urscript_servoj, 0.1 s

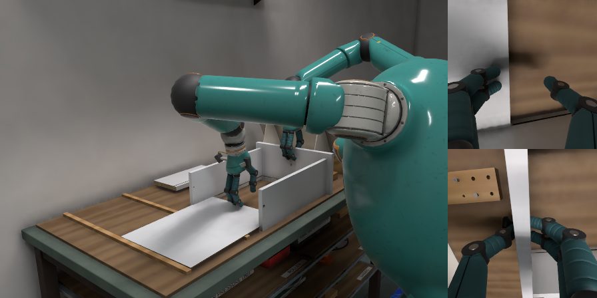R joints 120 68 -109 111 104 -66 -28, 452 -205 121, -1 -2 -100, 2 100 -2, 9, tips 0 -12 145, 12 14 145, -12 14 145. L joints 103 52 -95 104 -83 54 -21, 460 58 53, 0 -25 -97, -1 -97 25, 60, tips 0 39 145, 12 -38 147, -12 -38 147. Torso joints 451. Base. Camera -258 976 480, 64 -73 -24, -76 -65 -3
servoj([2.0949, 1.1813, -1.9079, 1.9372, 1.8171, -1.1540, -0.4906]) # right
rq_move(236) # right
set_thumb([0.000, -0.012, 0.145]) # right
set_index([0.012, 0.014, 0.145]) # right
set_middle([-0.012, 0.014, 0.145]) # right
servoj([1.7962, 0.9132, -1.6595, 1.8107, -1.4462, 0.9510, -0.3615]) # left
rq_move(133) # left
set_thumb([0.000, 0.039, 0.145]) # left
set_index([0.012, -0.038, 0.147]) # left
set_middle([-0.012, -0.038, 0.147]) # left
set_torso([0.451])
set_base([0.000, 0.000, 0.0000])

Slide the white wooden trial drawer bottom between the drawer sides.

servoj([2.0932, 1.1809, -1.9075, 1.9355, 1.8185, -1.1538, -0.4914]) # right
rq_move(255) # right
set_thumb([0.000, 0.017, 0.128]) # right
set_index([0.012, -0.009, 0.134]) # right
set_middle([-0.012, -0.011, 0.133]) # right
servoj([1.7849, 0.9059, -1.6645, 1.8043, -1.4583, 0.9419, -0.3605]) # left
set_index([0.012, -0.038, 0.148]) # left
set_middle([-0.012, -0.038, 0.146]) # left
set_base([0.000, 0.000, 0.0001])
